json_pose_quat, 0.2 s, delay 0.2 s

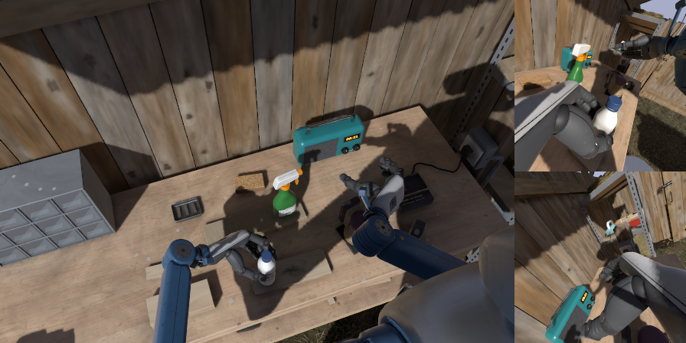R 626 -111 1154, 90 5 -44, 6 -100 1, 115, tips 21 -2 177, 30 134 179, 5 134 178, -18 135 173, -39 136 151. L 499 254 992, -55 -58 -61, -72 69 0, 46, tips 23 -31 176, 30 -99 178, 6 -99 178, -17 -94 173, -40 -97 155. Camera 28 376 2219, 55 -14 -83, -31 -95 -5
{"right": {"position": [0.626, -0.111, 1.154], "rotation": [0.014, -0.847, -0.027, -0.530], "gripper": 0.115, "thumb": [0.021, -0.002, 0.177], "index": [0.030, 0.134, 0.179], "middle": [0.005, 0.134, 0.178], "ring": [-0.018, 0.135, 0.173], "little": [-0.039, 0.136, 0.151]}, "left": {"position": [0.499, 0.254, 0.992], "rotation": [0.408, 0.354, -0.823, 0.174], "gripper": 0.046, "thumb": [0.023, -0.031, 0.176], "index": [0.030, -0.099, 0.178], "middle": [0.006, -0.099, 0.178], "ring": [-0.017, -0.094, 0.173], "little": [-0.040, -0.097, 0.155]}}

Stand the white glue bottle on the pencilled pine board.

{"right": {"index": [0.030, 0.134, 0.178], "middle": [0.005, 0.135, 0.178], "little": [-0.040, 0.136, 0.151]}, "left": {"position": [0.498, 0.254, 0.994], "rotation": [0.408, 0.355, -0.823, 0.172], "gripper": 0.031, "thumb": [0.023, -0.051, 0.172], "index": [0.030, -0.087, 0.175], "middle": [0.006, -0.094, 0.176], "ring": [-0.017, -0.095, 0.173], "little": [-0.039, -0.097, 0.155]}}
